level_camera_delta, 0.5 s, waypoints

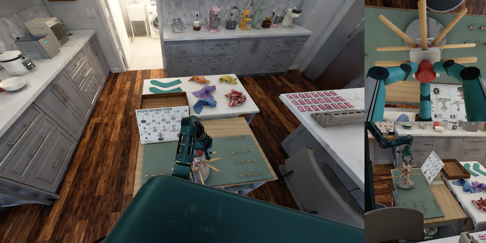R 101 695 353, 0 100 0, -94 0 33, 30, tips 0 -23 152, 20 12 151, -20 12 151. Base. Head -75 50. Camera 1003, 0 77 64, 100 0 0

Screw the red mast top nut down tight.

R499499500500488501502t500499500i502500500m499501500 B500500500
